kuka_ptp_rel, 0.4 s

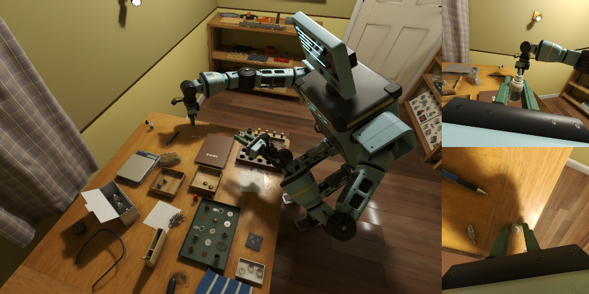R joints 125 20 -91 28 91 -89 8, 719 -326 26, 0 0 -100, -1 -100 0, 30. L joints 82 35 -50 123 33 -30 26, 556 3 176, 59 -81 -1, -81 -59 -2, 23. Torso joints 264. Base. Camera 806 665 843, -17 -67 -72, -97 25 0

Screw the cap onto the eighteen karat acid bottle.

R: PTP_REL {A1 -0.84, A2 -0.08, A3 0.19, A4 -0.14, A5 -0.28, A6 0.74, A7 -0.05}
L: GRIP(20.7)
